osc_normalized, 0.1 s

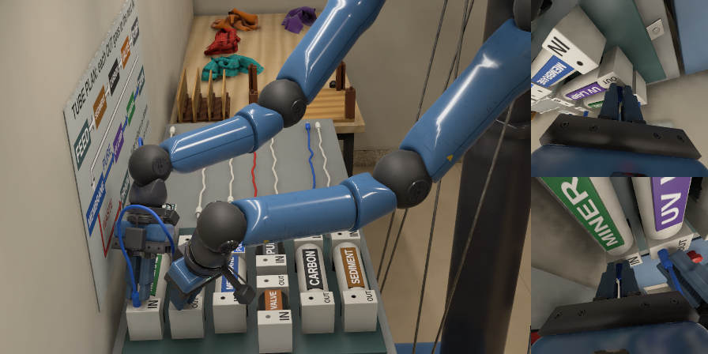R 751 -23 93, 35 37 -86, -71 70 0, 13. L 692 34 94, 13 -49 -86, 96 26 0, 13. Base. Camera 1047 934 848, -44 -76 -48, -85 52 -3

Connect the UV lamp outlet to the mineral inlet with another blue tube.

[0.000, 0.000, 0.000, 0.000, 0.000, 0.000, 0.99, 0.000, 0.000, 0.000, 0.000, 0.000, 0.000, 1.00, 0.000, 0.000, 0.000]
